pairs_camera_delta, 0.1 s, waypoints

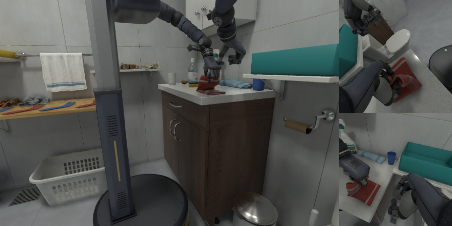R 245 -204 723, -13 74 66, 94 -11 31, 16, tips 17 25 107, 17 68 108, 7 44 74, -10 40 66, -22 39 59. L 215 -171 922, -2 91 41, -32 -39 86, 0, tips 17 -36 107, 19 -54 106, 7 -45 62, -10 -43 56, -22 -41 51. Base. Camera 1000, -3 -97 -26

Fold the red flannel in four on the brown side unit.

R: position x=+0 y=+0 z=-2 rotation rx=+0.7 ry=-0.2 rz=+0.5 grip=+1 thumb thumb_x=+0 thumb_y=+0 thumb_z=-1 index index_x=+0 index_y=+0 index_z=+0 middle middle_x=+0 middle_y=+0 middle_z=-1 ring ring_x=+0 ring_y=+1 ring_z=+0 little little_x=+0 little_y=+0 little_z=+0 | L: position x=+3 y=+5 z=-9 rotation rx=+1.6 ry=-0.1 rz=+0.4 thumb thumb_x=+1 thumb_y=-10 thumb_z=-6 index index_x=+1 index_y=+7 index_z=-3 middle middle_x=+0 middle_y=+1 middle_z=+1 ring ring_x=+0 ring_y=+0 ring_z=+0 little little_x=+1 little_y=+1 little_z=+0 | base forward=+0 left=+0 turn_left=+0.0
